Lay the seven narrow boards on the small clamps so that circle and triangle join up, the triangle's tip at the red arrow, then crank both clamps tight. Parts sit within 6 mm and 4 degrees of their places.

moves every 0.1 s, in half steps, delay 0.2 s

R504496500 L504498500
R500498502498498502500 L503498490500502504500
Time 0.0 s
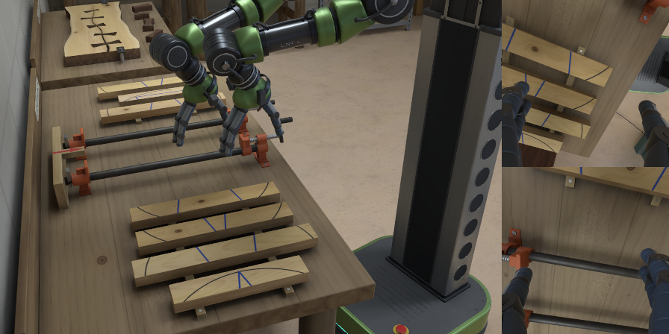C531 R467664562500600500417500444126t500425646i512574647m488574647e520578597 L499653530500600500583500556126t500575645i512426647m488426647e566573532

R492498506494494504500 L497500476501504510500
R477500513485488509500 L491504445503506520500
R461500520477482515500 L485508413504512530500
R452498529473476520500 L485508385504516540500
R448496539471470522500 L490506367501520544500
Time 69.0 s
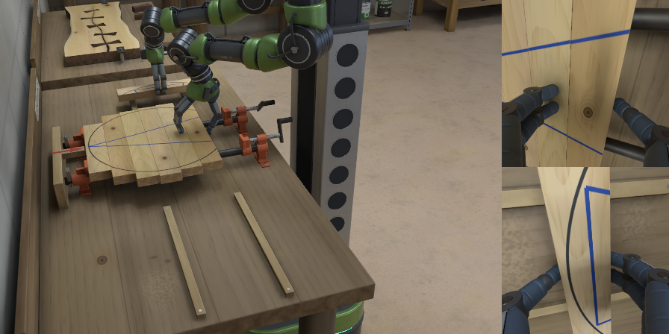C531 R420683685504599485529485406049t500466645i512533646m488533646e504603659 L458679595474596491592527529064t500542646i512460646m488460647e529604553

hold
R500496500
hold
R501494498 L501494498
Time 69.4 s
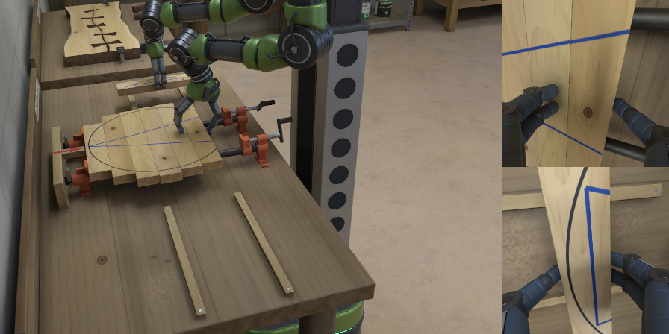C531 R420681685504599485529485406049t500466645i512533646m488533646e505603659 L458679595474596491592528529064t500541645i512460646m488460647e529604553

R498486493498502499500 L503474499499500504500
R499472485498506499500 L501446496498500508500t500496500
R503454465494516498500 L501410485497500516500
R511438442488528498500 L499390466496500520500
R517436423482536496500 L498404434494500519500t500501500
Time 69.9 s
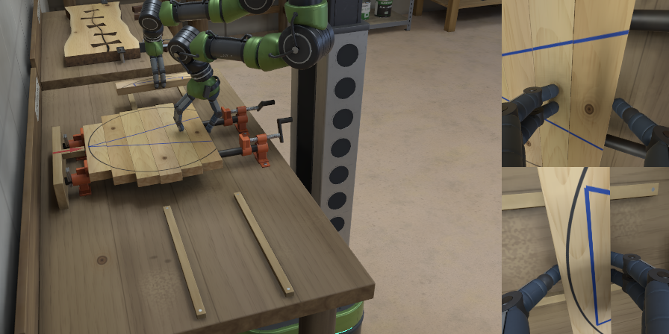C531 R419679684504599484528484405049t500466645i512533646m488533646e505603659 L458675595472595490591530528062t500540645i512460646m488460647e531604552

R522442413478542497500 L496434404494500517500
R529460406473546498500 L493464382t500503500
R531478405473548499500 L489484372
R537490407470548501500 L488494370
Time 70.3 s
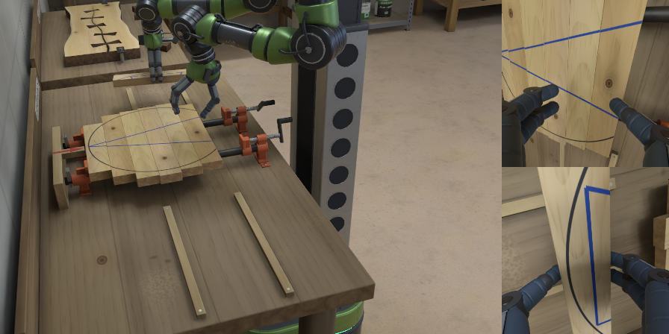C531 R421670672501597475509475404049t500466645i512533646m488533646e508602661 L456661585463592488588539528062t500539645i512460646m488460647e541602549

R545496409472548501500 L489498368
R552498412472548503500 L487500367497498503500
R558500412473548506500 L489500368496498505500
R560500412472546508500 L491502368495500515500
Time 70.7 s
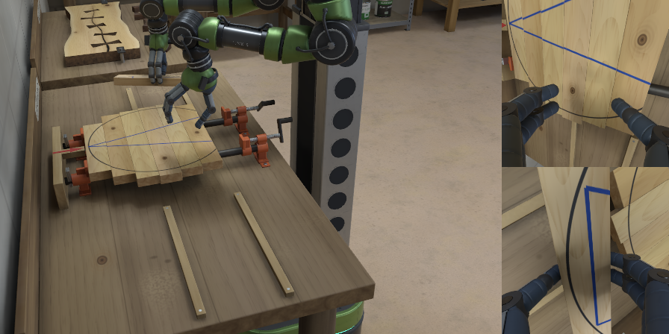C531 R427668657492592462485461409049t500466645i512533646m488533646e515600663 L454659565461591488587541527063t500540645i512460646m488460647e546601555

R562500413474546508500 L491502367493500523500
R564498414480546508500 L491502367489500532500
R569498413485548506500 L493502369486500535500
R572498416491548503500 L493502382486500535500
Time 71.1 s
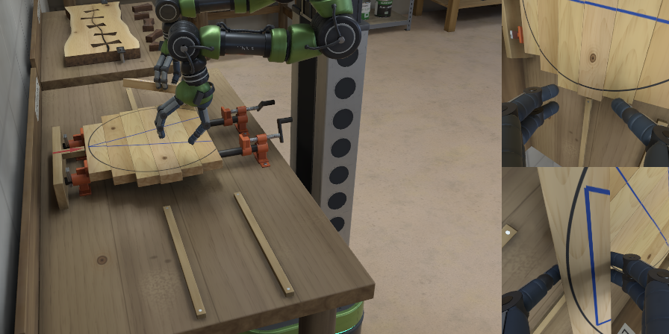C531 R435668643478586454465448422049t500466645i512532646m488533646e526596671 L452660544454588487584548527063t500540645i512460646m488460647e548601564

R575498419495546503500 L493502399487500532500
R578500423497546501500 L494500429491498522500
R578498423497544501500 L495500456
R581500421498546499500
